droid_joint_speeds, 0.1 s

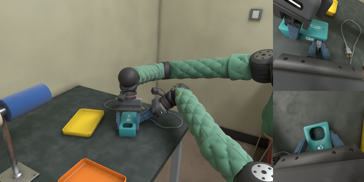R joints 64 58 -56 110 -94 87 -17, 756 -296 24, 14 30 -95, 90 -43 0, 70. L joints 81 2 -90 107 29 -83 81, 673 -343 22, 71 -34 -61, -43 -90 0, 18. Torso joints 498. Camera 1026 462 556, -34 -84 -41, -93 38 0

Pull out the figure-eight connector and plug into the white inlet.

[0.00, 0.00, 0.00, 0.00, 0.00, 0.00, 0.00, 0.46, 0.00, 0.05, 0.02, 0.07, 0.07, 0.04, -0.07, 1.00, 0.000]
